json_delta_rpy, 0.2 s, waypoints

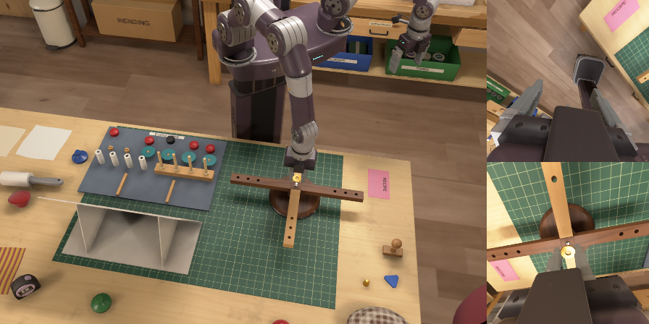R 444 -149 138, -1 0 -100, -57 -82 1, 27. L 285 345 313, 0 0 -100, 0 -100 0, 94. Base. Camera 1168 -665 1311, -57 25 -78, 42 91 -1

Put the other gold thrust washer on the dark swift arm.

{"right": {"position": {"x": -1.1, "y": 0.9, "z": -6.3}, "grip": 0.21}, "left": {"position": {"x": 0.0, "y": -0.1, "z": 0.0}, "rotation": {"roll": 0.0, "pitch": -0.1, "yaw": 0.0}}, "base": {"forward": 0.2, "left": 0.1, "turn_left": 0.0}}
